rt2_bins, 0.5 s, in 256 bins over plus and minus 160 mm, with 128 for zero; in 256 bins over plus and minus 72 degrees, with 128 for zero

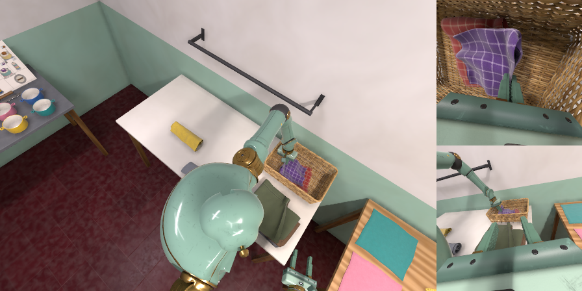R 384 48 344, 0 98 -21, 100 0 1, 48. L 258 606 67, 26 -7 -96, -93 26 -27, 3. Base. Camera 50 -168 1288, -17 49 -86, 91 42 6

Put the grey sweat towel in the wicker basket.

0 128 128 128 128 128 128 143 117 131 128 130 134 128 172 128 128 128
